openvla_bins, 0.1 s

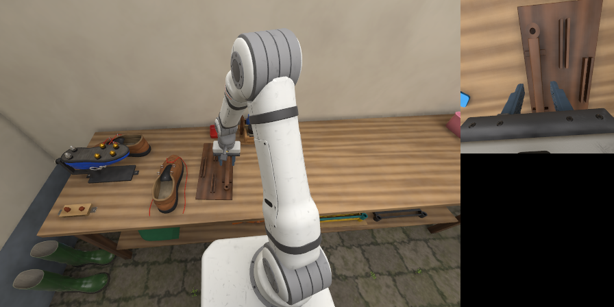R -14 41 838, 0 64 77, -100 -1 2, 45. Base. Head -5 50. Camera 761, 0 -64 -77

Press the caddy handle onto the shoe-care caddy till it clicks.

128 130 139 128 128 128 104 128 128 128 128 128
